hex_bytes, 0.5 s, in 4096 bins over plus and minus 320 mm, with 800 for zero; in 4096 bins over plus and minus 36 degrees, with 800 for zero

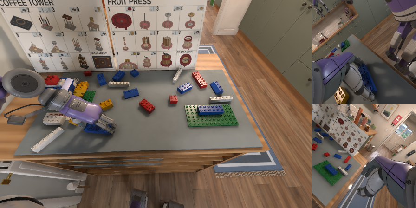R 400 133 193, 0 100 0, -23 0 97, 41, tips 15 19 124, 24 75 125, 7 75 125, -10 41 66. L -212 407 182, 0 100 0, -99 0 10, 92, tips 15 5 124, 24 -103 125, 7 -101 125, -10 -40 66. Base. Head 15 55. Camera 434, 0 82 57, 100 0 0

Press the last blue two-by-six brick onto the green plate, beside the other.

80080080080080080090C8008008008008008008008008008008008007FA7DD7958008008003658067A67F67FD8348067FA8367FC8007FF7E3800800800800800
